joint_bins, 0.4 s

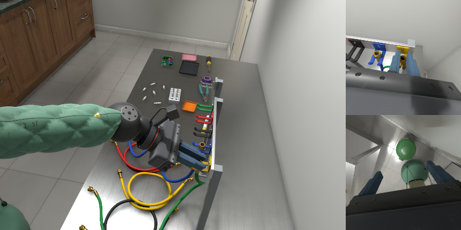R joints 141 -3 -144 112 -34 37 -121, 636 78 214, 0 0 -100, 0 -100 0, 110. L joints 110 -14 105 108 138 36 95, 736 782 350, 52 71 -47, 76 -64 -13, 16. Torso joints 677. Camera 1024 476 818, -63 46 -63, 53 84 9

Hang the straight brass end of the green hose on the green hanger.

128 128 128 128 128 128 128 255 129 128 127 128 125 128 128 0 128
